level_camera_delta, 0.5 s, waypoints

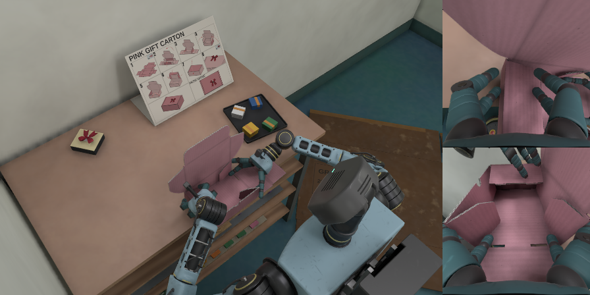R 92 1243 792, -70 40 -58, -64 1 77, 112, tips 18 -95 112, 19 96 111, -19 62 131, -19 -49 131. L -66 1200 702, -25 74 63, 73 -28 63, 54, tips 19 35 131, 19 -35 131, -19 -35 131, -19 37 131. Base. Camera 2072, 1 79 61, 100 -2 0

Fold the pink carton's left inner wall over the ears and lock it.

R500511499500500498500t500501501i500498502m500495502r500502500 L504517505479500524501t500499500i500500500m500500500r500498500 B500500500
